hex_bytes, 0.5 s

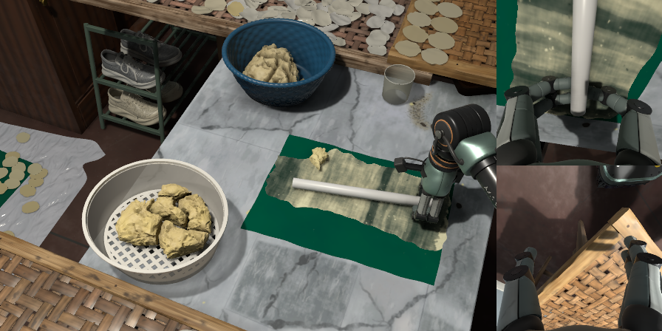R 882 835 886, 0 100 0, -93 0 -36, 126, tips 0 -75 146, 12 74 147, -12 74 147. L 303 928 644, -9 100 2, 23 0 97, 14, tips 0 16 128, 12 -15 130, -12 -15 129. Camera 928, -4 77 64, 100 5 0

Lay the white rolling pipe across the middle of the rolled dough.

800800800800800800000800800800800800800800800800800800800800800800B718008EE84E80073D83F800726833
